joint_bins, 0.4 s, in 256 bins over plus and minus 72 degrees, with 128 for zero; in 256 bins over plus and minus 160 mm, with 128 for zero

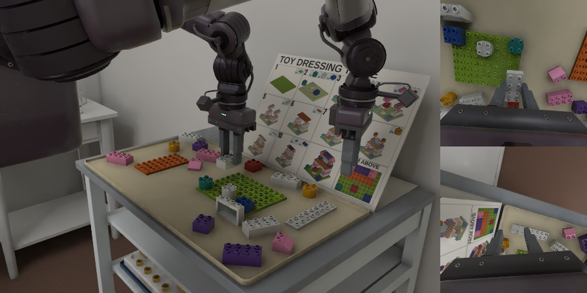R joints 107 23 -127 68 -67 25 24, 605 -213 111, 0 -1 -100, -93 -36 0, 42. L joints 101 11 -118 79 -67 15 -20, 529 49 64, 0 0 -100, -4 100 0, 31. Torso joints 685. Base. Camera -60 -610 422, 60 72 -35, 77 -64 0

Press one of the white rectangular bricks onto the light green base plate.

128 128 128 128 128 128 128 98 124 122 127 123 130 127 124 1 128 128 128 128
